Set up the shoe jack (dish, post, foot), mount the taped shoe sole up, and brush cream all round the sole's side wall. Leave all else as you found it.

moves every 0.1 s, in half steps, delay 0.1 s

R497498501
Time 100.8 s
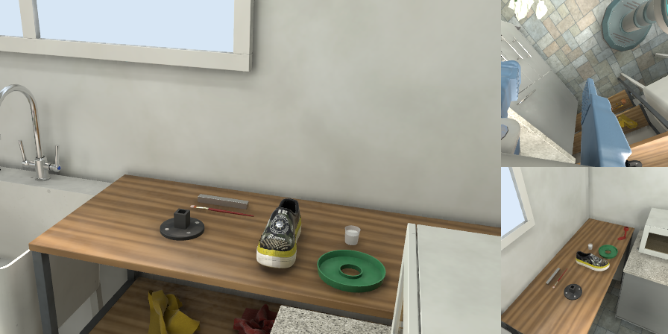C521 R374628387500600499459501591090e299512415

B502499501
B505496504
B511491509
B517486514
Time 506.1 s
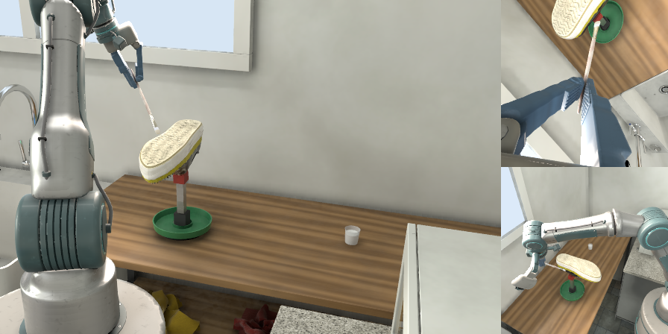C521 R423578597537589526410541486004e417516487

hold
hold
hold
hold
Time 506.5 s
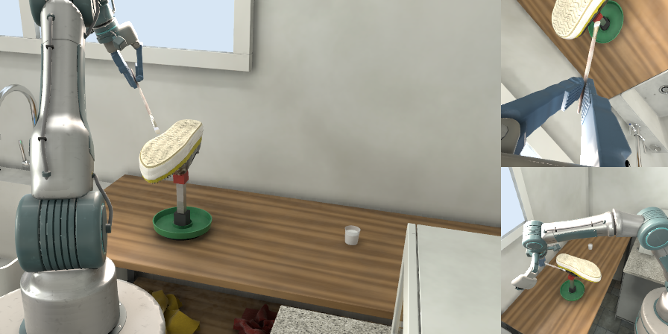C521 R423578597537589526410541486004e417516487

hold
hold
hold
hold
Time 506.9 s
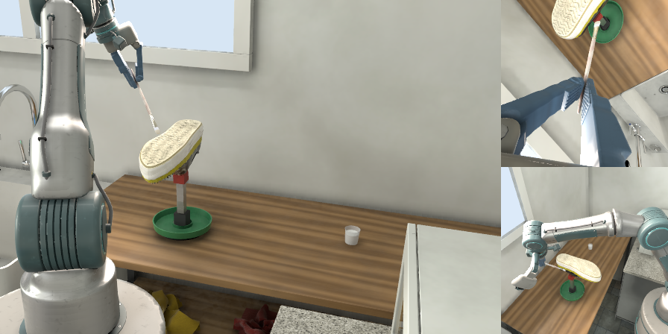C521 R423578597537589526410541486004e417516487

hold
hold
hold
hold
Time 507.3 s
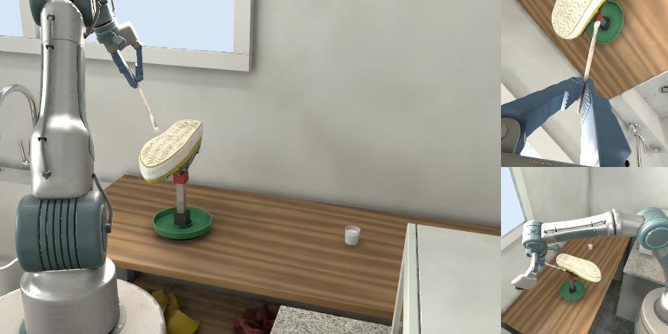C521 R423578597537589526410541486004e417516487

hold
hold
hold
hold
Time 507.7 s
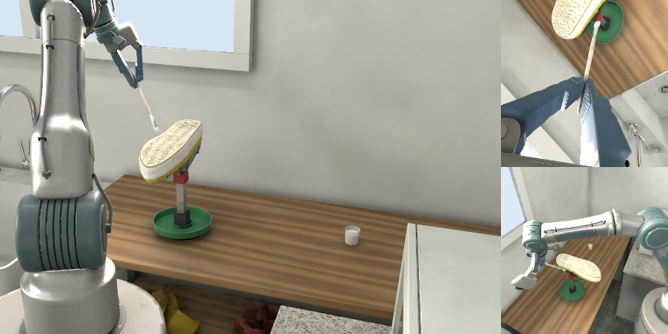C521 R423578597537589526410541486004e417516487

hold
hold
hold
hold
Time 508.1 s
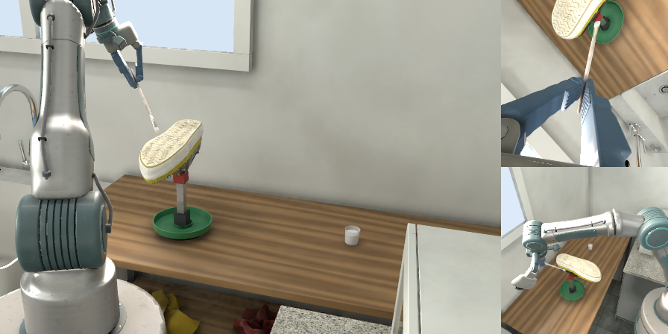C521 R423578597537589526410541486004e417516487

hold
hold
hold
hold
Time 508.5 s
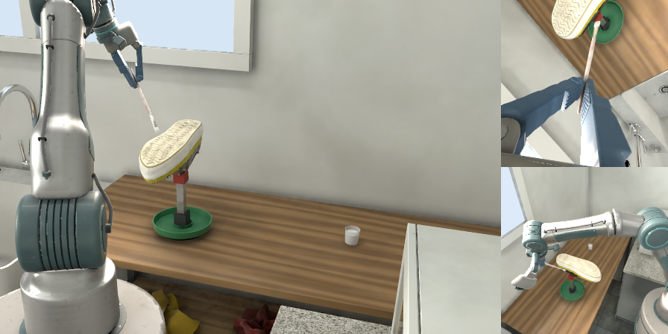C521 R423578597537589526410541486004e417516487

hold
hold
hold
hold
